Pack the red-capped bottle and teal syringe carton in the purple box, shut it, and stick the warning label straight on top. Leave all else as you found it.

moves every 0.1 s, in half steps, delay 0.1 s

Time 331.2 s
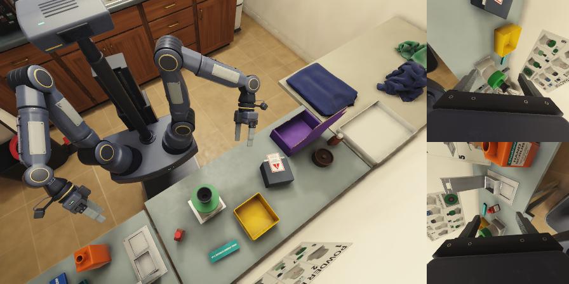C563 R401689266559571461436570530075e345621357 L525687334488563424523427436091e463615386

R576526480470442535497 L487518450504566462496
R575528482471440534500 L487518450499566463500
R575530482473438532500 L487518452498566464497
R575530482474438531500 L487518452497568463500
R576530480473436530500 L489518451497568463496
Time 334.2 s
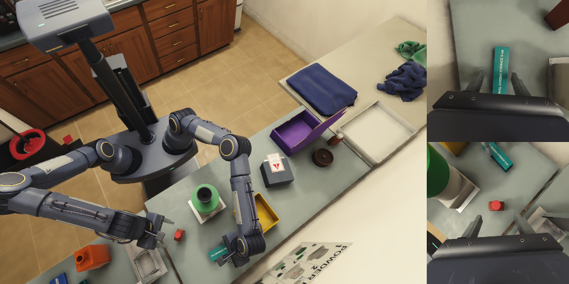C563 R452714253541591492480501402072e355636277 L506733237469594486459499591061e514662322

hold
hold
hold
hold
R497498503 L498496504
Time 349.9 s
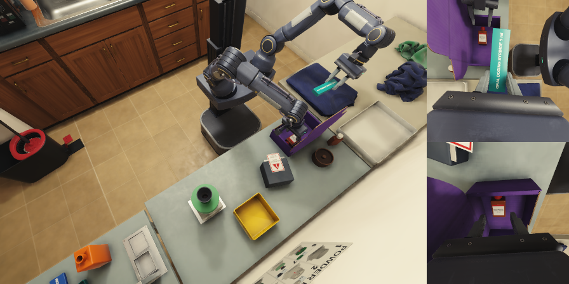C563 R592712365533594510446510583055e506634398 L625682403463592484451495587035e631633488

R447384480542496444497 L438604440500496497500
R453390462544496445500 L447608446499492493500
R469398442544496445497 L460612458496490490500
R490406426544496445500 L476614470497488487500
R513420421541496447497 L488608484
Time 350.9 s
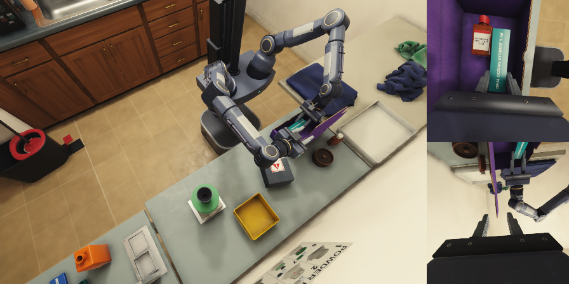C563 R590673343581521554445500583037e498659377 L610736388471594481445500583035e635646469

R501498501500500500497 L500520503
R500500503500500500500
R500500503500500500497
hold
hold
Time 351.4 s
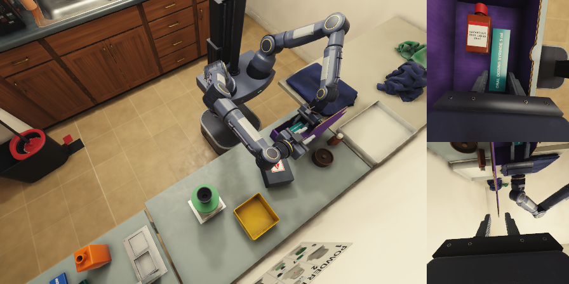C563 R590673343581521554445500583031e498659376 L610739388472594481445500583045e635647468

hold
hold
L499500501
R501498504
hold
R501498504
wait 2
L504476504
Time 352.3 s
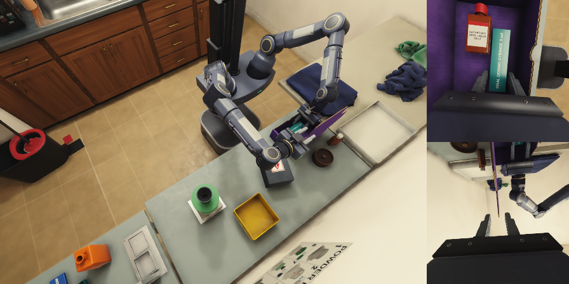C563 R590673343581521554445500583031e498659376 L610739388472594481445500583045e635647468

L509450508
L514420509
L515404514
L517392525
L523394538501500501495
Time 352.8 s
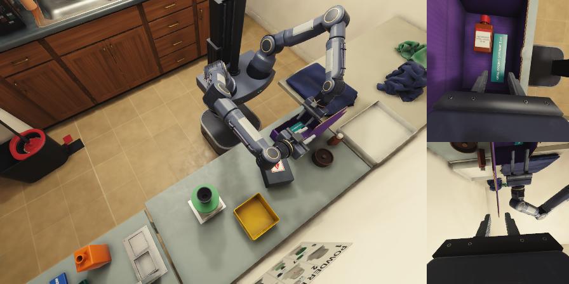C563 R590673343581521554445500583031e498659376 L614719391472594481445500583045e633639477

L541396555
L560408564501498504488
L580420554502494514500
L599434530503490524497
L611450495497490530500
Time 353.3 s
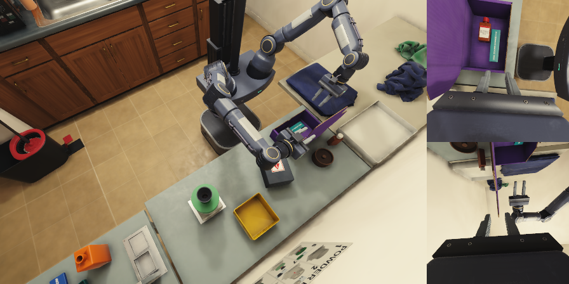C563 R590673343581521554445500583031e498659376 L628698403466592481442496582030e634635490

L611466466488494532500
L603486441479500527500
L584504428473504518500
L552516432474506510500
L523522450480506504500
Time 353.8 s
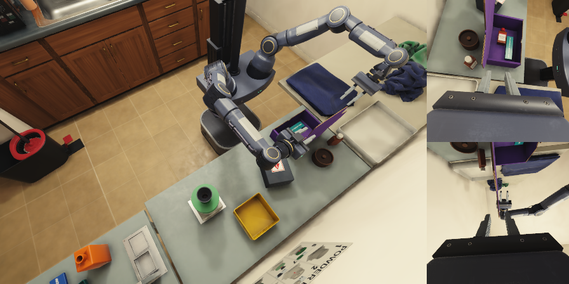C563 R590673343581521554445500583031e498659376 L653692391447579468443495582030e645653477

L504516472489504502500
hold
hold
L499500501
hold
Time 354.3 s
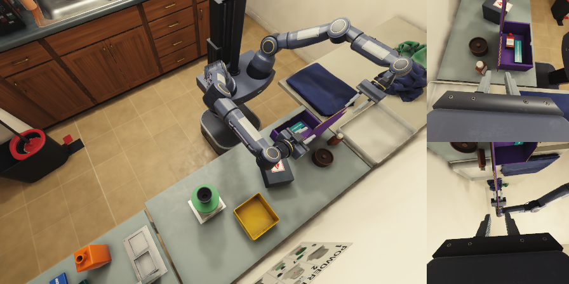C563 R590673343581521554445500583031e498659376 L655695386445576464445500583030e646656474

hold
L496502501
L493506501501502501500
L491510502503502503500e490496485
L491512502504502502500e481488479
L491508502504502502500e477488480
L493506504e477488477
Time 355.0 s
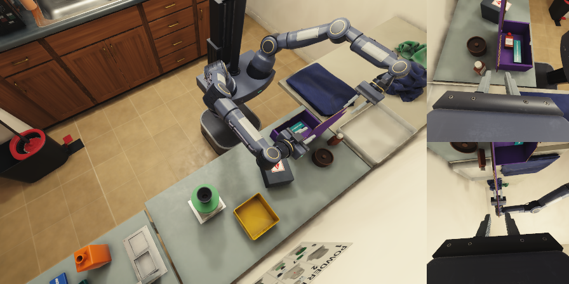C563 R590673343581521554445500583031e498659376 L653698386444576467446497584030e644654471

L497504503e474486477
L500500503e474486477
L503494503e474488477
L504490502499498499500e476488479
L504488502496498498500e477490483
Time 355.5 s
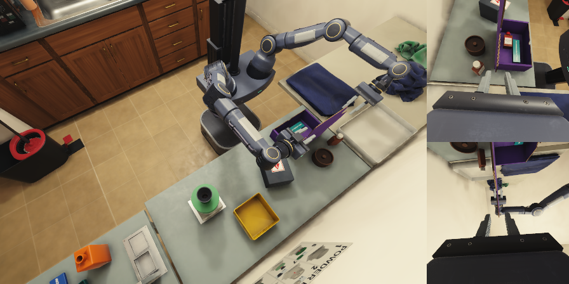C563 R590673343581521554445500583031e498659376 L654698386443575467446496584030e637650466

L505488503496498498500e482494486
L505488503496498498500e484496488
L504490502497498497500e489496491
L501494501e496500493
hold
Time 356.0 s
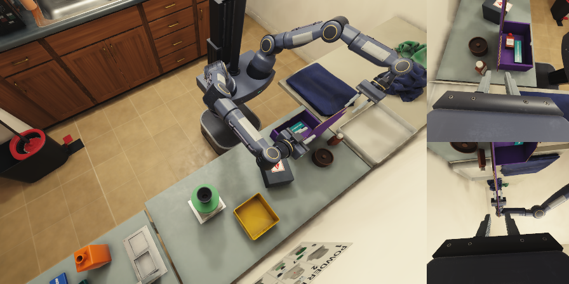C563 R590673343581521554445500583031e498659376 L655695386445576464445500583030e633647465

hold
hold
hold
R515502514 L489512497
R530506527 L479524489
R538508533500502500500 L470534484
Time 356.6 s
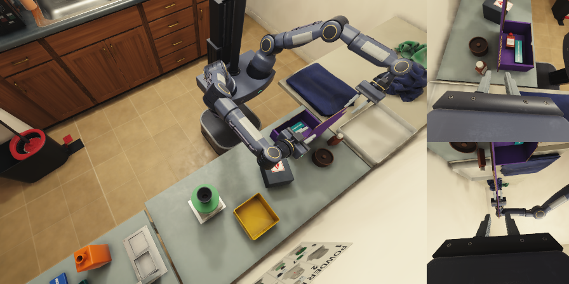C563 R594674346581521554445500583031e499658377 L652699384445576464445500583030e632647464

R531508526 L470538484500502500500
R519504518 L471534486
L478528487
L486514494
L494504500
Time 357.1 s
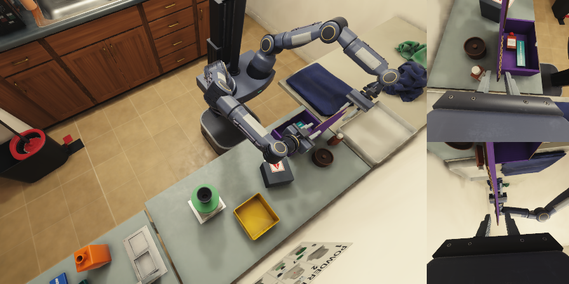C563 R598675349582521553445500584031e499656378 L647706381445576465445500584030e631647462

hold
R499498501500500500469 L500498503497500500470
hold
L500498503500500500500
hold
hold
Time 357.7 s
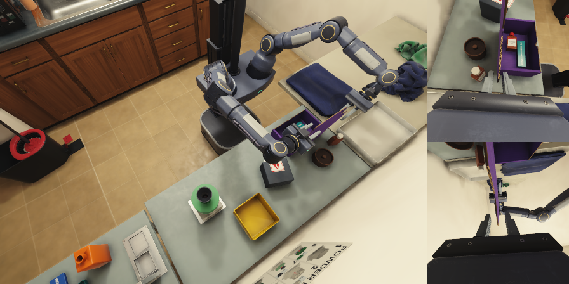C563 R598675349582521553445500584021e499657378 L647706381445575464445500584003e631647462

hold
hold
hold
hold
hold
R497500508486500491507e486502499
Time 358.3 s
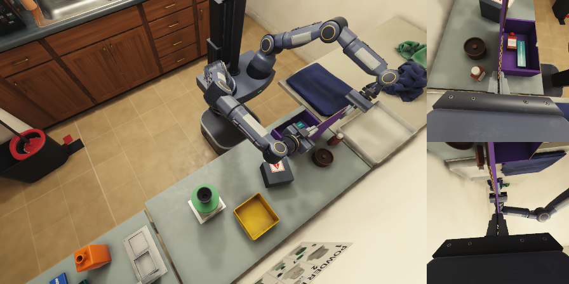C563 R598675349582521553446500584002e499656378 L647706381445575464445500584002e631647462

R492502515470500481500
R487504522452498470500
R484508525439498461500
R483514526430498455500
R483518526428500455500
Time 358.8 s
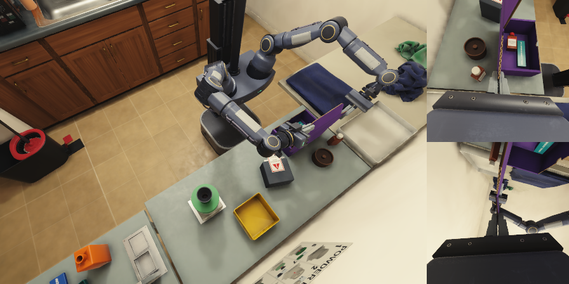C563 R595676353588518545453549573002e487653381 L647706381445575464446501584002e631647463

R486524523426500453500
R488526519426498453500e448536490
R491530516426498453500
R492532512426500453500
R495534510426500453500
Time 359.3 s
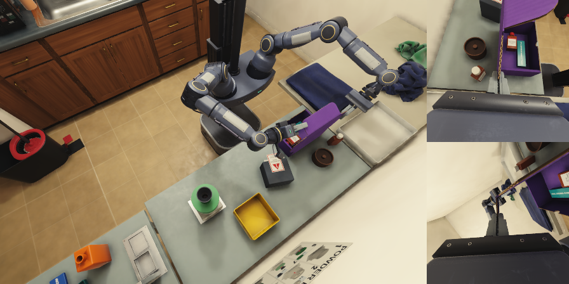C563 R592684358593504536489598519002e474662379 L647706381445575464445501584002e631647463

R497534505428500455500
R500534500429500456500
R503530497434500459500
R504524496447500467500
R503516497464500478530
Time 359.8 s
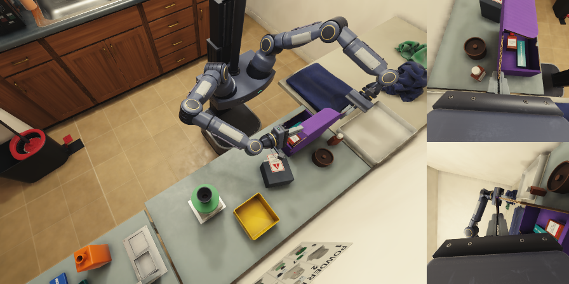C563 R592690357592491537521592468002e470682373 L647706381445575464445501584002e631647463

R500508500481500490500
R500504503492500497500
hold
hold
R500500500
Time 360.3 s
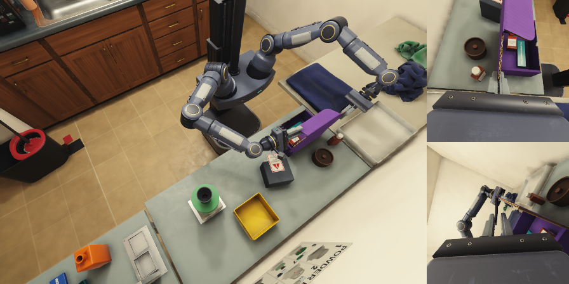C563 R592692357592490538526588461028e470685372 L647705381445575464445501584002e631647463

hold
hold
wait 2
R481500493
R461500486497500503500
R449492479483500507500
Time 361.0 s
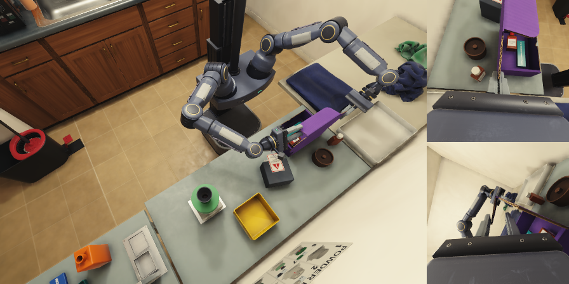C563 R589692356592491538525588460033e468684373 L647706381445575464446500584002e631647462

R450478477464498513500
R466460480448492520500
R478452482439490522500
R487446482435486523500
R487448479436482525497
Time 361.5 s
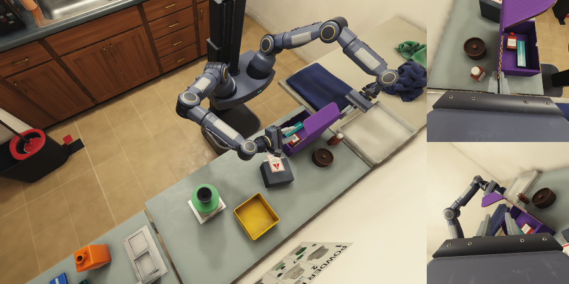C563 R580683350588524541516565426032e470665378 L647706381445575464445500584002e631647462

R489448475439478525497
R491454468438474526497
R492482461440470526500
R494512457443466526500
R497544463446460527500
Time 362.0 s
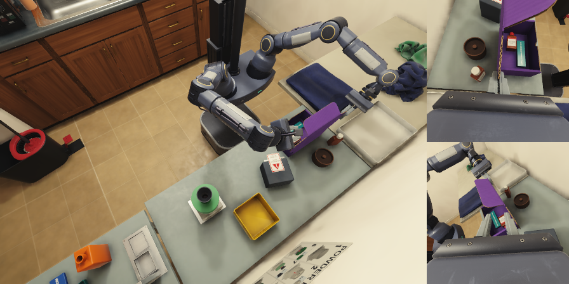C563 R578675341571560537525527407029e490655379 L647706381445575464445500584002e631647462

R500564476452458527500
R503574489456460526500
R509574498463464522500
R516566509478476514500
R522560515e506516492
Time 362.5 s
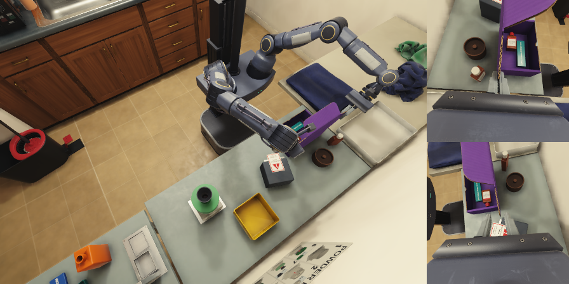C563 R579691336544585528553501415029e502657378 L647706381445575464445500584002e631647462

R520548517497500503500e495516491
R515536514500502500471e496512493
R511520509500500500500
hold
hold
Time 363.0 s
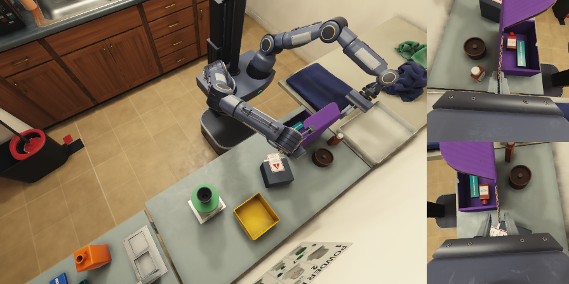C563 R583701339542587528555500416029e502659376 L647706381445575464445500584002e631647462

hold
hold
hold
hold
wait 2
R497498511500520500507 L493498507500480500507
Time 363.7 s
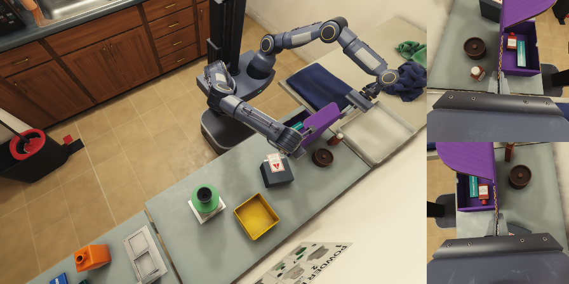C563 R583701339542587527555500416002e502659377 L647706381445575464445500584002e631647462

R493498519500540500500 L487498512500460500500
R491498526499556499500 L478498520500444500500
R493498528500562500500 L475498520500438500500
R497498530500566500500 L472498517500434500500e441434557
R500498530500566500500 L471498512500434500500e436444549
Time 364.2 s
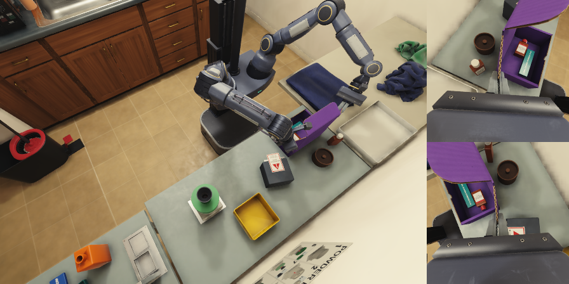C563 R581701344550587505510500400003e488645386 L643706385468575443413500549002e621630478

R504498529500566500500 L471498510500434500500
R505498530500568500500 L470498508500432500500
R510498529500566500500 L469500504500436500500
R511498528500566500500 L467500499500434500500
R514498528499566499500 L466502498499434501500
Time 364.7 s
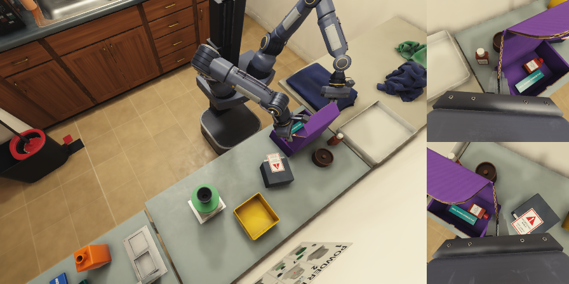C563 R583701351544586476452500412003e490631402 L636706387506575435400500491003e602620485

R514500528496564496500e539472538 L466504495494436500500
R513502526492560491500 L468508497489440497500
R508506527487556488500 L468510497483446493500
R503512527478540482500 L473516503474462489500
R494516527470524478500 L480520510470478484500
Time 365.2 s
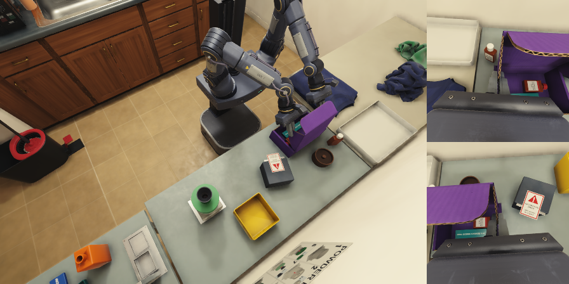C563 R585703358533579448416500446003e499624412 L629707386542565437417500444003e569622475

R490518525469508480500 L488524516470494481500
R488518519471498483500 L493522517471502480500e563496490
R486520515470494484500 L498522515473508479500e562506474
R485524513468492485500 L498524513473508479500e537522451
R487524512467492484500 L497526511472508477500e515536430
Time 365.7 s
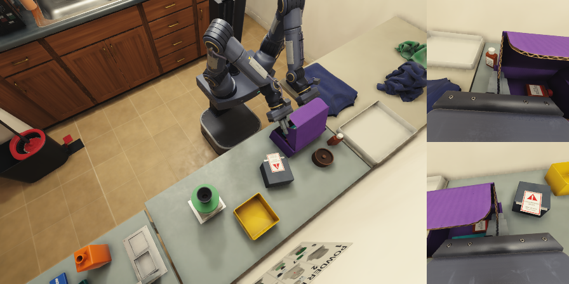C563 R582709362545555430416500445003e500622416 L627713390551538422416500445003e578623470

R491522511468494485500 L497524511474506477500e501546419
R494518511471496486513 L498522510477506480500
R497510508481496490500 L498514507485504486500
L498508504
hold
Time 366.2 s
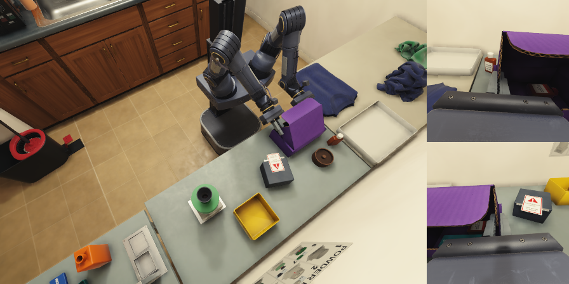C563 R580713364553536424419497442016e506626408 L626717391551517416414503448003e578632455

hold
hold
R488492519
R474482540
R461474556501498504500
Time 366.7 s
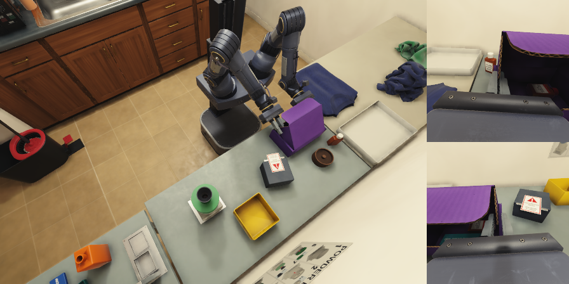C563 R577711369553536424419496442016e504625410 L626717392551517416414503448003e578632455

R458470564501496513500
R461470567502490533500
R471474561504484547508
R483474553507480550500
R492472545509478546517
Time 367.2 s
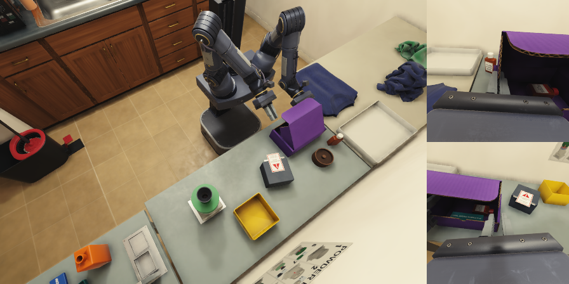C563 R569705383548553430429476434024e486619427 L626717391551517416414503448003e578632455

R500468540509478540500
R505466536509478540511
R514464528509474540500
R523462520512470543513
R532460506514466546500
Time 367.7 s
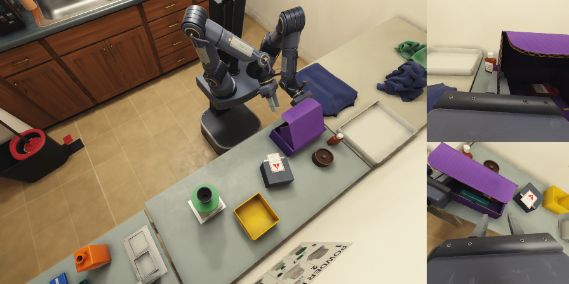C563 R573695391537576447461461417057e479619432 L626717391551517416414503448003e578632455

R543460497517460549513
R549464486518452551500
R554470476521448548500
R556478466524444545500
R555484462527442543500
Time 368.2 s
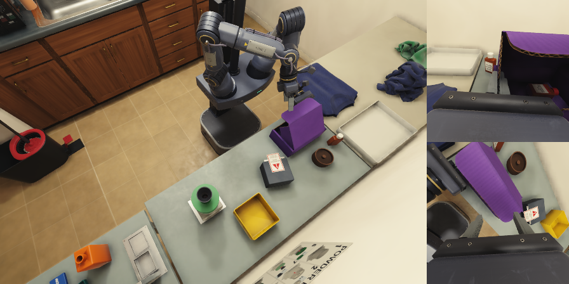C563 R586687384517596476517474405069e498620420 L626717392551517416414503448003e578632455

R553492461529444536500
R546502462529448530500
R533518471523458523500
R518530484515470514500
R506538495508484506500
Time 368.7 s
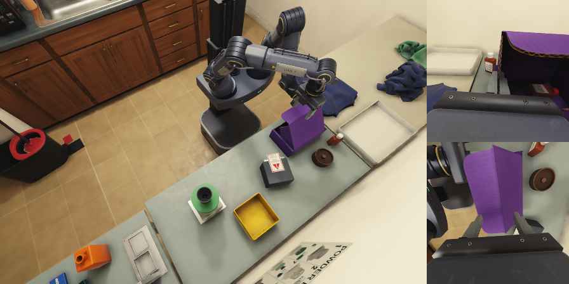C563 R595691377500600501554501416069e521632405 L626717391551517416414503448003e578632455

R500538497
R503540497
R505540493497502500487
R506536489490502495500
R508532488484500488473
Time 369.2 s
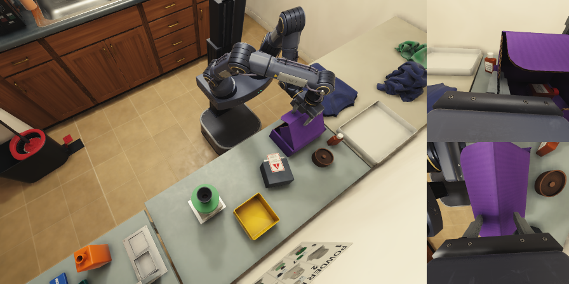C563 R596700376500600499555499416069e522634402 L626717391551517416414503448003e578632455

R506522489474500483500
R506514489469500480463 L499500501
R508506488467500478500
R506504492473500481490
R503504497482500489492
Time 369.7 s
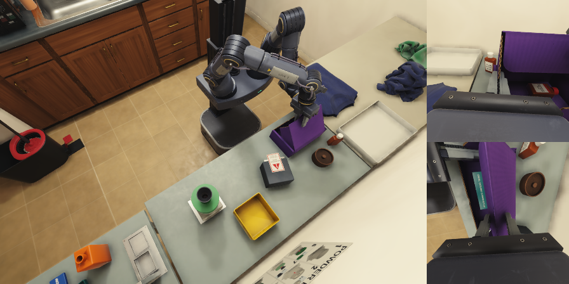C563 R598704372518595473552468421033e515628408 L626717391552517416415504448003e578632455

hold
R501500499
hold
hold
hold
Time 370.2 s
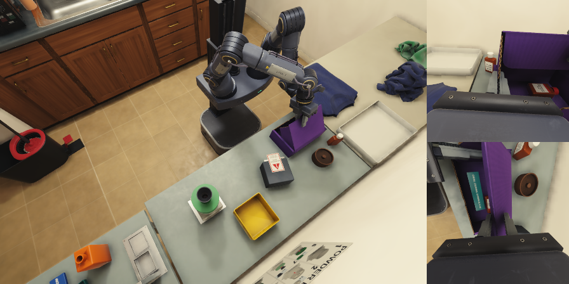C563 R598704372519594472552466421026e514628408 L626717391552517416415504448003e578632455

hold
L500498503500502500520
hold
R498502504500500500503
hold
R499500501
R499500501
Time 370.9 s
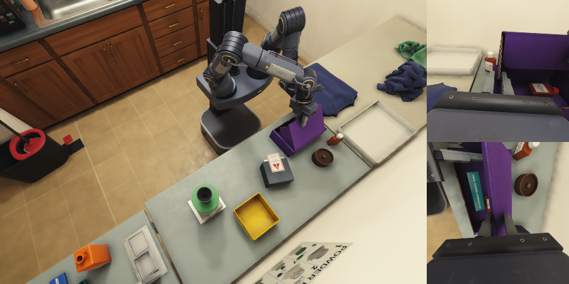C563 R598704372519594471552466422028e514628409 L626717392551517416414504449023e578632455

L494498508
R499500501501500501497 L486494523
L477492537
L472490549
L474490549
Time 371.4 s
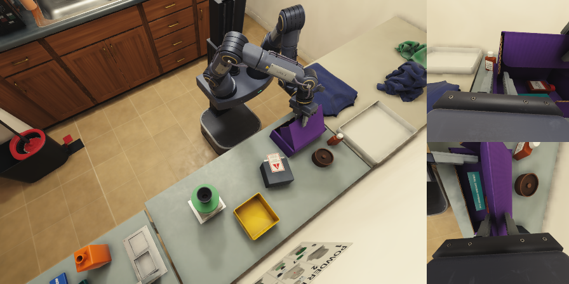C563 R598704372518594472552467421030e514628408 L622716398551517416414504449023e576630458

L486490545501500501500
L508494536508500506500
L532496536515500511500
R497506505493502495500 L542498532519500512500
R494516511482502489500 L537500526518500511500
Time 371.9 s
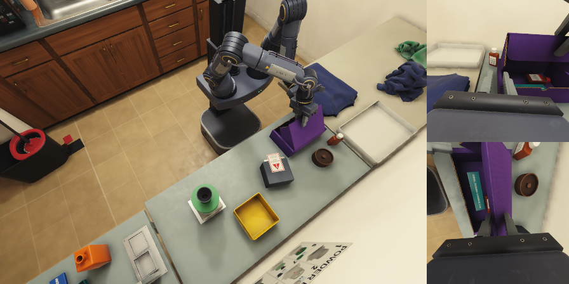C563 R598704372519594470551465422028e514627409 L625715408549528417414503449023e583623470

R489524515474500483500 L524500518512500508500
R488528516470500481500e483482529 L511500509
R488530516470500481500 L503498503
R488532516470500481500
R491530516478500485508
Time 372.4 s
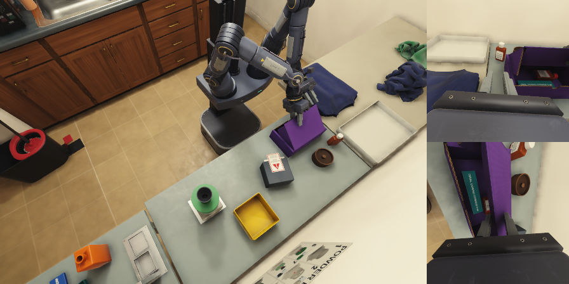C563 R596711376533579448543438434028e511623417 L629715410548534419414502450023e588620477

R492526518489500491500
R491522516499500499518
R491522516503500503500
R491520514512500508504
R491516511523500514500
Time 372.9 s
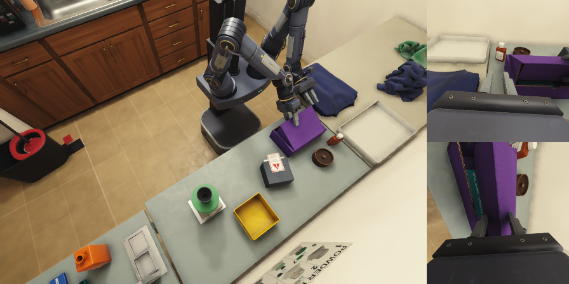C563 R594716379535576446542435436050e513622418 L629715410548534419414502450023e588620477

R494508508531500520500
R494506508534500523500
R494506508534500523503
R497506508536500522500
R497508508536500522500
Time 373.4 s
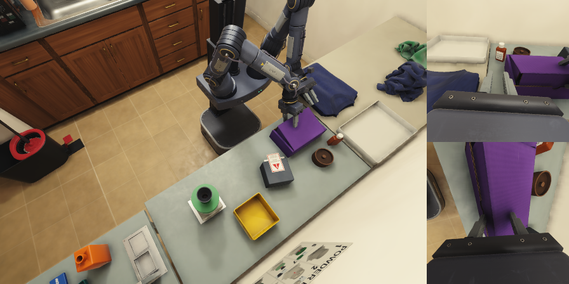C563 R592718381520593468550462422054e513627410 L629715410548534419414502450023e588620477

R495510507536500522500
R497510505534500523500
R498512504534500523500
R498514504533500522500
R497514503533498519500
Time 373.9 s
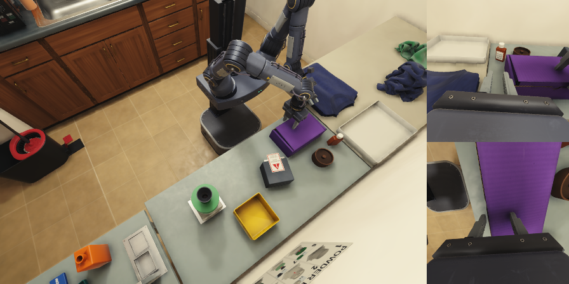C563 R592721382501600498554497416053e521635400 L629715410548534419414502450023e588620477

R499512501526498517500
R499506501514500509500
hold
hold
hold
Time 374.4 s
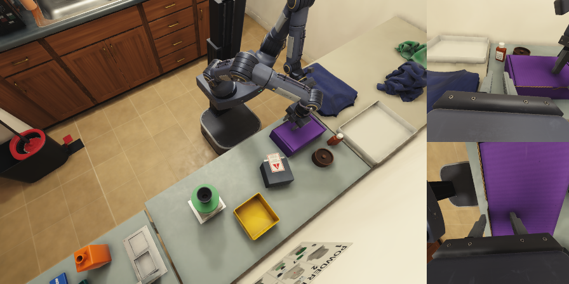C563 R592722382493599512554514417053e525640397 L629715410548534419414502450023e587620477

hold
L500500500
hold
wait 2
R499486501 L498492494511506498500
R499466501499500501500 L497484487524514494497
